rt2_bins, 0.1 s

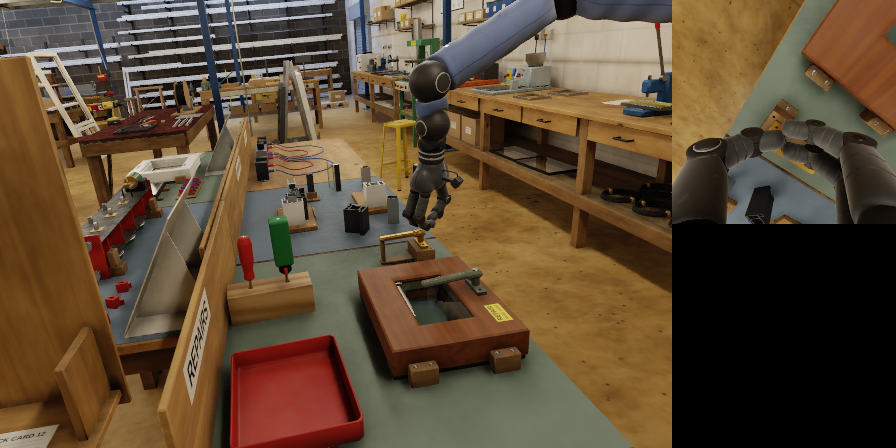R 664 -540 56, 6 -19 -98, 60 79 -11, 0, tips 0 -11 159, 15 7 159, -15 9 160. Base. Camera 615 600 494, 23 -91 -35, -97 -21 -9

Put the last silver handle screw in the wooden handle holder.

0 131 122 122 128 128 128 255 128 128 128 128 128 128 128 128 128 128 128 128
